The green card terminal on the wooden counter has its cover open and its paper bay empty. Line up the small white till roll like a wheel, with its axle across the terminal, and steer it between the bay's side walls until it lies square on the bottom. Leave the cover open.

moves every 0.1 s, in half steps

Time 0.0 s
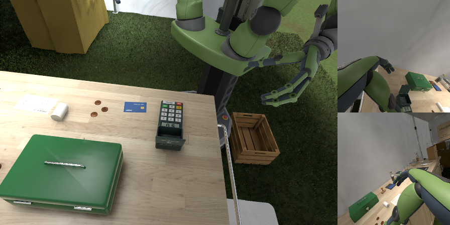C548 R441565445513555418408475469118t515472641i523610644m506610644e498486563 L563574352415553503503499600118t515527641i523390644m506390644e635484443

R501498503 L501498503
Li499500500m500502500
Li497500500m499521499
Li495500500m498554481
Li493500500m500568457
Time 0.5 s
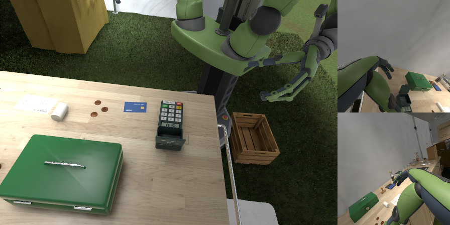C548 R441565445513555418408475469118t515472641i523610644m506610644e498486563 L563574352415553503503499600103t515528641i519390644m504430634e635484443

Lm502551442
hold
hold
Lm500501494
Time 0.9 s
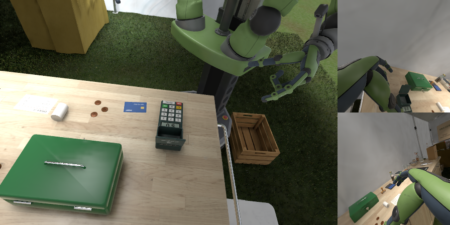C548 R441565445513555418408475469118t515472641i523610644m506610644e498486563 L563574352415553503503499600085t515528641i515390644m507466583e635484443

hold
hold
Le512504499
hold
Le523508498
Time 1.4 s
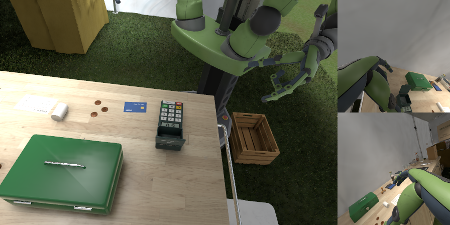C548 R441565445513555418408475469118t515472641i523610644m506610644e498486563 L563574352415553503503499600085t515528641i515390644m506466581e636485443

Le525508499
Le528510498
Le525508499
Le525510499
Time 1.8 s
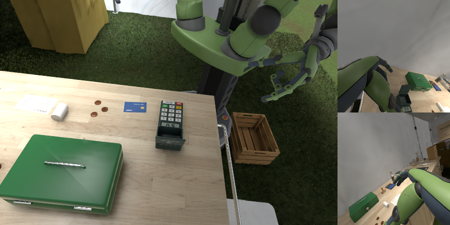C548 R441565445513555418408475469118t515472641i523610644m506610644e498486563 L563574352415553503503499600085t515528641i515390644m506466581e641486443

Le526510497
Le528512498
Le529512496
Le530514497
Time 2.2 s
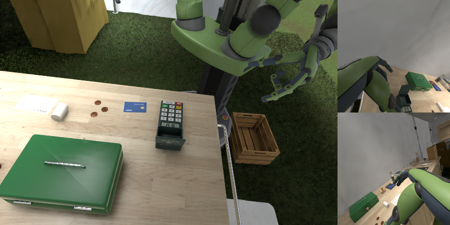C548 R441565445513555418408475469118t515472641i523610644m506610644e498486563 L563574352415553503503499600085t515528641i515390644m506466581e645488443

Le533516496
Le536518495
Le538518496
Le538522494
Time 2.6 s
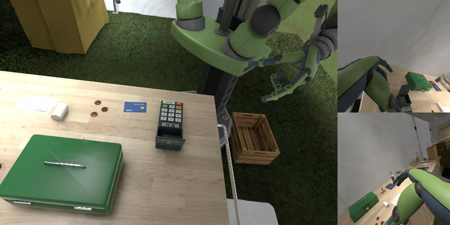C548 R441565445513555418408475469118t515472641i523610644m506610644e498486563 L563574352415553503503499600085t515528641i515390644m506466581e652491442

Le541524493
Le546528493
Le546530491
Le547532490
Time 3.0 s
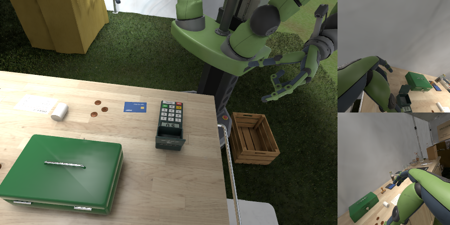C548 R441565445513555418408475469118t515472641i523610644m506610644e498486563 L563574352415553503503499600085t515528641i515390644m506466581e659496441

Le545532489
Le543532490
Le537532491
Le532528493
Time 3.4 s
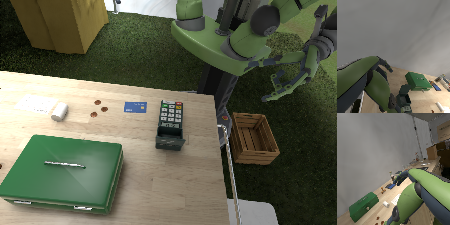C548 R441565445513555418408475469118t515472641i523610644m506610644e498486563 L563574352415553503503499600085t515528641i515390644m506466581e667501439

Le526524493
hold
Le516514494
hold
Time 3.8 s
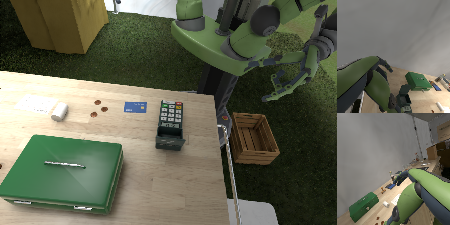C548 R441565445513555418408475469118t515472641i523610644m506610644e498486563 L563574352415553503503499600085t515528641i515390644m506466581e671505438

Le515514496
hold
hold
L488500503t500495502i500506500e487492494
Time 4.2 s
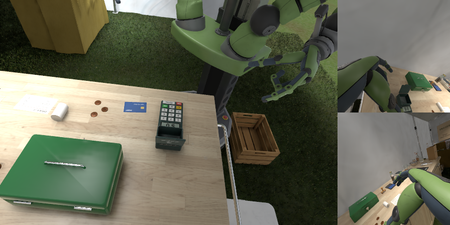C548 R441565445513555418408475469118t515472641i523610644m506610644e498486563 L563574352415553503503499600085t515528641i515390644m506466581e673506437

L469502505t500489502i500511500e461472488
L440504509t500488502i500512500e421444480
L417504511499500497500t500491503i500512500e384426477
L394508513499502493500t500491501i500512500e353420473
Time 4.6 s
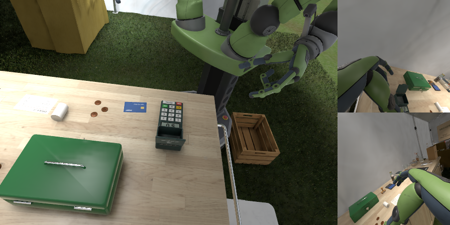C548 R441565445513555418408475469118t515472641i523610644m506610644e498486563 L554574353416553503503499600066t515516644i515403644m506466581e661498434

L378512514498502490500t500493503i500502500e340430472
L368516516498502490500t500487504i500511500m500500497
L374518517500502491500t500506498i500502500m500500499
L409514514501500494500t500505499m500500501
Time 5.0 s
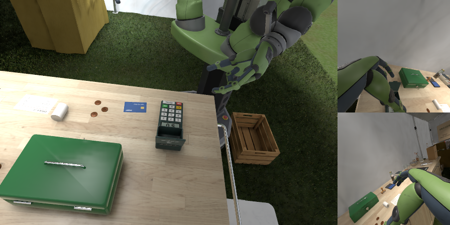C548 R441565445513555418408475469118t515472641i523610644m506610644e498486563 L532578355419559504504499600052t515507647i515414644m506466579e634488429

L449506509500500496500t500501496m500500502
R504498502 L478500505i500499500
L487500505
L485502504t500497499
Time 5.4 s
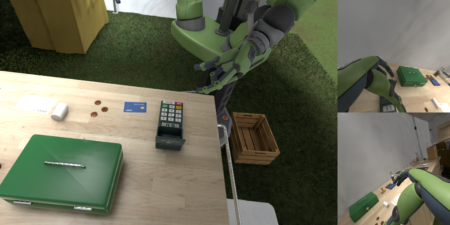C548 R441565445513555418408475469118t515472641i523610644m506610644e498486563 L525579356420560504504499600056t515509643i515412644m506466581e627487427

L485502504t500498501i500504500
L485502504t500490503i501513499m500500497
L486498502499500497500t500499500i500499500m500500499
L486498502t500501499i500495500m500500501e477494502
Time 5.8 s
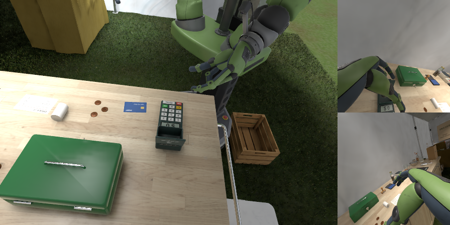C548 R441565445513555418408475469118t515472641i523610644m506610644e498486563 L521580356421561504505499600045t515503645i516419643m506466579e624487426

L486498502m500500502e472494507
L484500506m500500501e467492508
L481500506498500499500
L479498506
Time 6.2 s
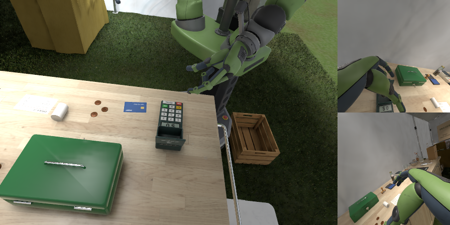C548 R441565445513555418408475469118t515472641i523610644m506610644e498486563 L519580357421561504505499600053t515507644i515412644m506466581e620486427

R501498503 L482500505499500497500
L486500502
L485500504
L457506506499500497500e425492517
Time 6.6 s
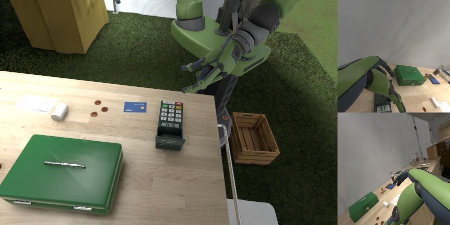C548 R441565445513555418408475469118t515472641i523610644m506610644e498486563 L516580357422562504505499600053t515507644i515412644m506466581e615485428

L417514511499502493500e364492534
L384522515498502490500e318498550
L370526517499502488500e311514555
L370528517498502490500e321528558
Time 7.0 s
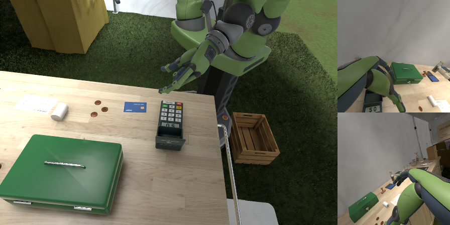C548 R440565445513555418408475469118t515472641i523610644m506610644e498486563 L498584359425566505506499600053t515507644i515412644m506466581e588485435

L371530518498502490500e334540558
L373534519498502490500e347552555
L374536517498500490500e360560550
L375540515498500490500e375566537
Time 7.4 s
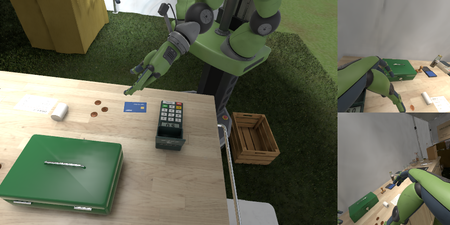C548 R441565445513555418408475469118t515472641i523610644m506610644e498486563 L475591362430571505507500600053t515507644i515412644m506466581e560493445

L376542513498502490500e394566522
L379548512498502490500e405568507
L380552513498502490500e419568494
L385558513500500491500e426570484
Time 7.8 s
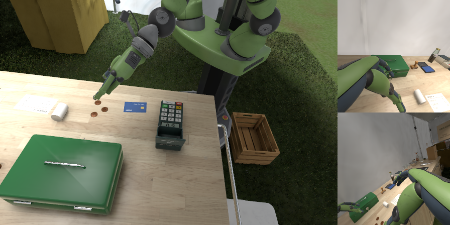C548 R441565445513555418408475469118t515472641i523610644m506610644e498486563 L453599364435576505508500600053t515507644i515412644m506466581e543504447

L387562514500502491500
L395568511
L404570511499500497500
L420568508
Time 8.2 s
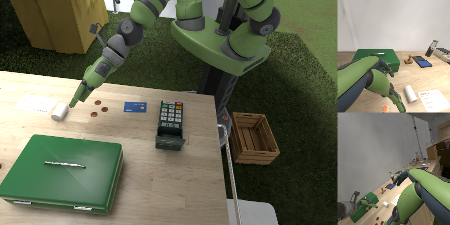C548 R441565445513555418408475469118t515472641i523610644m506610644e498486564 L433612366439579506509500600053t515507644i515412644m506466581e531518442

L438560508
L458550504
L471536504
L486522502
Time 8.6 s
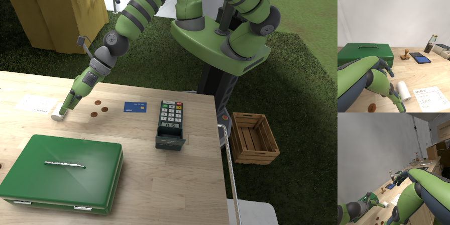C548 R441565445513555418408475469118t515472641i523610644m506610644e498486564 L424622368439579506509500600053t515507644i515412644m506466581e524529442

hold
hold
hold
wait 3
L504496500
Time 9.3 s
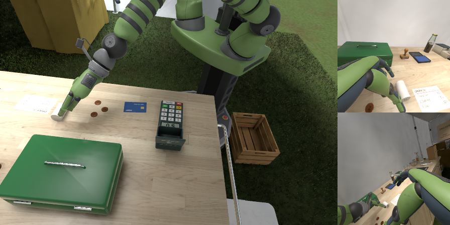C548 R441565445513555418408475469118t515472641i523610644m506610644e498486564 L423623368439579505509500600053t515507644i515412644m506466581e523530442

hold
hold
L504496500
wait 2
L496504500
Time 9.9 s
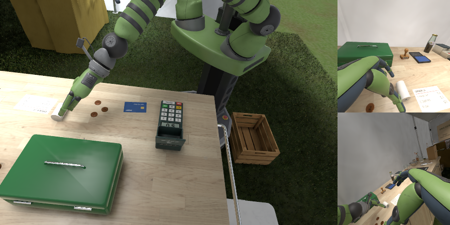C548 R441565445513555418408475469118t515472641i523610644m506610644e498486564 L423623368439579505509500600053t515507644i515412644m506466581e523530442

L489512499
L478524500
L473528500498502499500
L472530502
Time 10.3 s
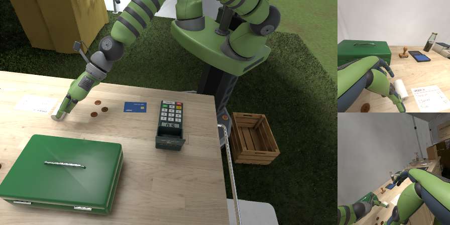C548 R441565445513555418408475469118t515472641i523610644m506610644e498486564 L419626368439579506509500600053t515507644i515412644m506466581e521534441

L475526501
L481518502
L486512502
hold
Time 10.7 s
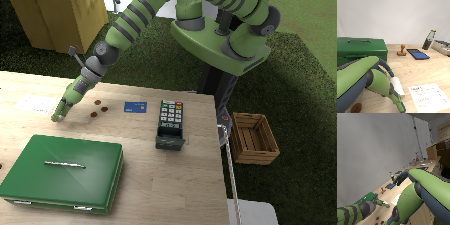C548 R441565445513555418408475469118t515472641i523610644m506610644e498486564 L415631368439579505510501600053t515507644i515412644m506466581e519539439

hold
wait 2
Lt500495501i500506500
Lt500489502i500511500
Lt500488502i500512500
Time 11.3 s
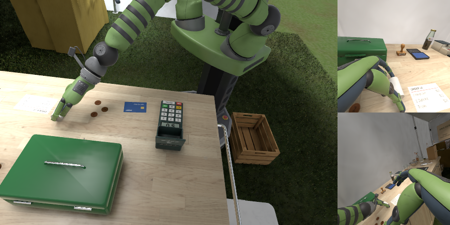C548 R441565445513555418408475469118t515472641i523610644m506610644e498486564 L415631368439579505510501600046t515502644i515417644m506466581e519539439

Lt500488502i500512500
L502498501t499496501i500505499m500500499
Lt500486503i501515497m500500496
Lt500475503i501524493
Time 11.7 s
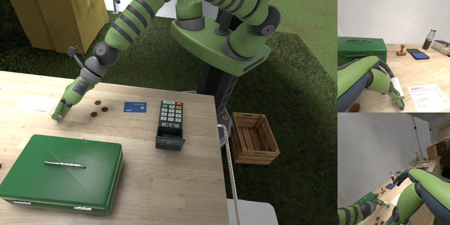C548 R441565445513555418408475469118t515472641i523610644m506610644e498486564 L415631368439579505510501600038t515497646i515422644m506466580e519539439

Lt501473503i502526493m500500496
Lt500472502i502529492m500500496
L503500499m500500496
Lm500500496
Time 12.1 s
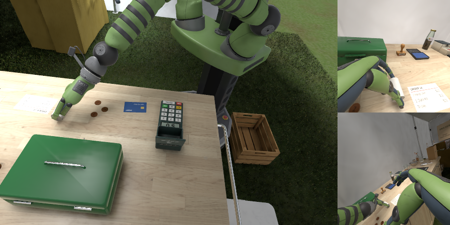C548 R441565446513555418408475469118t515472641i523610644m506610644e498486564 L415631368439579506510500600036t515495647i515422644m506465575e519539439

Lm501500496
hold
Lm500500496
L503492499
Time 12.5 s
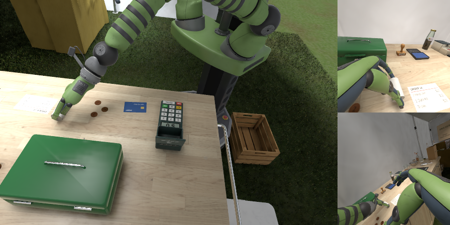C548 R441565446513555418408475469118t515472641i523610644m506610644e498486563 L415631368439579506510500600036t515495647i515422644m507465570e519539439

L504480500m500499496
L507456499500496500500
L515430501500490500500m500499497
L529416501501480498500
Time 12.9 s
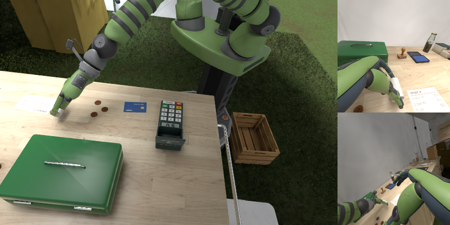C548 R441565445513555418408475469118t515472641i523610644m506610644e498486564 L416623368439579503506500600036t514494647i515422644m507464567e521535439

L545414499503468499500
L561424498503460499500
L573436495501456498500e526448537
L581450493502456496500t503474502e525454536
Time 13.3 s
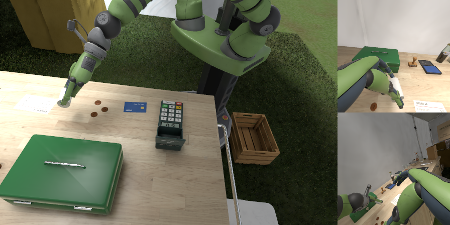C548 R441565446513555418408475469118t515472641i523610644m506610644e498486564 L427610366440580490482499598037t514494647i515422644m506464566e526524445

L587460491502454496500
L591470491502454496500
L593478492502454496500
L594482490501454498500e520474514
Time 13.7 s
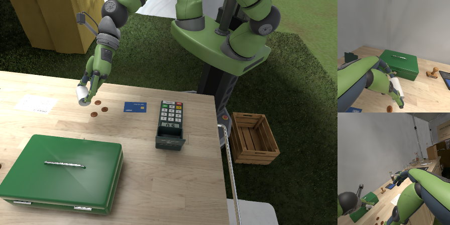C548 R441565446513555418408475469118t515472641i523610644m506610644e498486563 L443605364447581475456498590037t515495647i515422644m506464566e530517452

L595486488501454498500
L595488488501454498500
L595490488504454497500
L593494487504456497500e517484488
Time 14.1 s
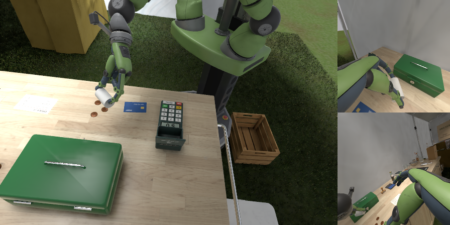C548 R441565446513555418408475469118t515472641i523610644m506610644e498486564 L460603361456581462432498574024t516487648i516433642m506464566e533513453

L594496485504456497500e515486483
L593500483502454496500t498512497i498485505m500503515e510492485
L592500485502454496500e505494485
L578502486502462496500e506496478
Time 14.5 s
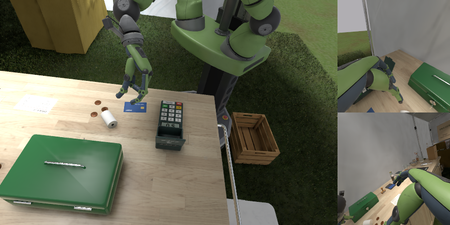C548 R441565445513555418408475469118t515472641i523610644m506610644e498486564 L476603358469583453415498552024t516488646i515431643m506466578e536510451

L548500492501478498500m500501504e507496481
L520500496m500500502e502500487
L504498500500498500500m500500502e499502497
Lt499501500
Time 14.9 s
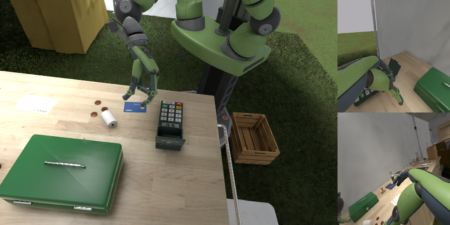C548 R441565445513555418408475469118t515472641i523610644m506610644e498486563 L481603357473583451411499546026t516489646i515429643m506466579e537510449

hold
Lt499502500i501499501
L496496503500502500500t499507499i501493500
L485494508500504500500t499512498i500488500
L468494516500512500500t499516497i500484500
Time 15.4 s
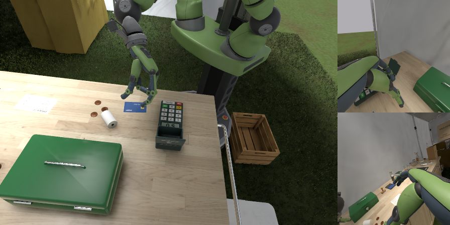C548 R441565445513555418408475469118t515472641i523610644m506610644e498486564 L479603357473583451412499547035t516495646i515423644m506466580e537510449

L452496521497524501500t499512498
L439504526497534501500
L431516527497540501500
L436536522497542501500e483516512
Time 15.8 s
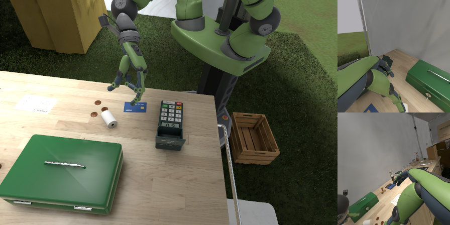C548 R441565446513555418408475469118t515472641i523610644m506610644e498486564 L468604362464582456422499562053t515507644i515411644m506466580e536511451

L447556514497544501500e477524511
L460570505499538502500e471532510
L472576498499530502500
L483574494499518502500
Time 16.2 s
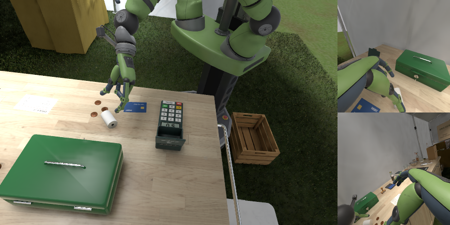C548 R441565445513555418408475469118t515472641i523610644m506610644e498486564 L459615364455582465438500579053t515507644i515411644m506466580e531516452

L489570495
L493560497
L495550497
L497538496
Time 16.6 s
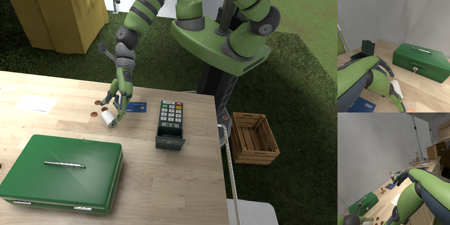C548 R440565445513555418408475469118t515472641i523610644m506610644e498486564 L457627363453582466441500581053t515507644i515411644m506466580e526523452

L499528497
L501514498
L503506499
hold
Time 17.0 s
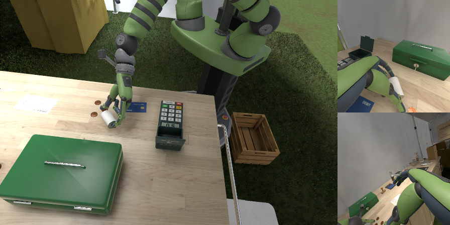C548 R441565445513555418408475469118t515472641i523610644m506610644e498486564 L456631363453582466441500581053t515507644i515411644m506466580e524526452

hold
Lt500497501i500504500
Lt500491502i500509500
Lt500489502i500512500
Lt500489501i500512500
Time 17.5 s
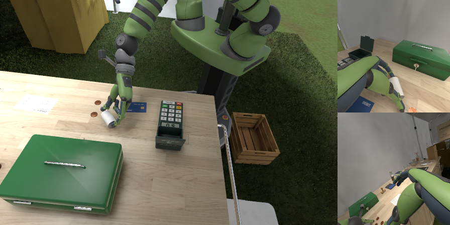C548 R441565445513555418408475469118t515472641i523610644m506610644e498486564 L457631363453582466441500581042t515500645i515420644m506466580e524526452

Lt500490501i500505500
Lt500495501i500506498
Lt500486503i501518496m501500496
Lt500476503i502528492
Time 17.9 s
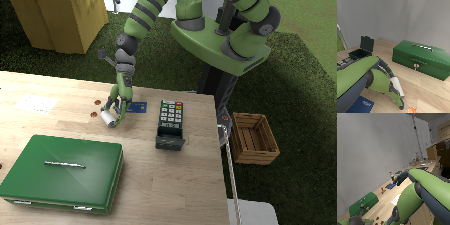C548 R441565445513555418408475469118t515472641i523610644m506610644e498486564 L457631363453582466441500581038t515497646i515422644m506466580e524526452

Lt500474503i502527493m500500496
Lt500472502i502529492m500500496
Lm500500496
Lm500500496
